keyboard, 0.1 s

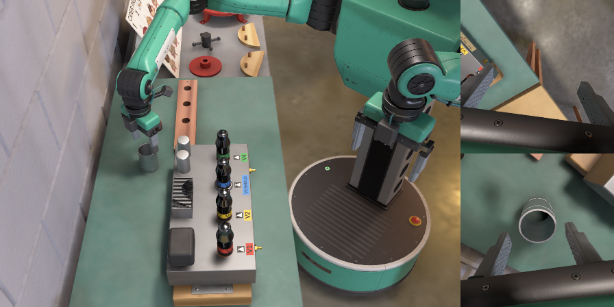R -247 989 967, 1 100 0, 73 0 -68, 70. L 284 671 612, 0 100 0, 75 0 -67, 110. Base. Camera 1094, 0 73 68, 100 1 0

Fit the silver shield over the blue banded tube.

R> f5
